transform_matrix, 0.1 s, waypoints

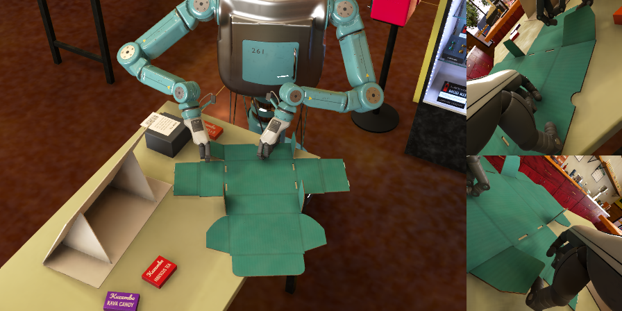R 515 -194 22, 9 9 -99, 93 34 11, 29, tips 16 17 107, 16 77 108, 6 44 74. L 462 15 -1, 0 -1 -100, -88 48 0, 28, tips 16 -17 106, 16 -77 107, 6 -44 74. Base. Camera 1859 26 1385, -70 -7 -71, -9 100 -1
right matrix: -0.345 0.934 0.090 0.515 0.937 0.338 0.086 -0.194 0.050 0.114 -0.992 0.022; gripper: 0.029; thumb: 0.016 0.017 0.107; index: 0.016 0.077 0.108; middle: 0.006 0.044 0.074
left matrix: -0.482 -0.876 0.002 0.462 -0.876 0.482 -0.006 0.015 0.005 -0.005 -1.000 -0.001; gripper: 0.028; thumb: 0.016 -0.017 0.106; index: 0.016 -0.077 0.107; middle: 0.006 -0.044 0.074
base: 0.000 0.000 0.000

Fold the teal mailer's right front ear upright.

right matrix: -0.321 0.943 0.090 0.509 0.946 0.314 0.083 -0.189 0.050 0.112 -0.992 0.021; gripper: 0.028; thumb: 0.017 0.017 0.106
left matrix: -0.505 -0.863 0.001 0.461 -0.863 0.505 0.002 0.022 -0.003 0.000 -1.000 -0.005; thumb: 0.017 -0.016 0.106; index: 0.015 -0.078 0.109; middle: 0.007 -0.043 0.073
base: 0.000 0.000 -0.001
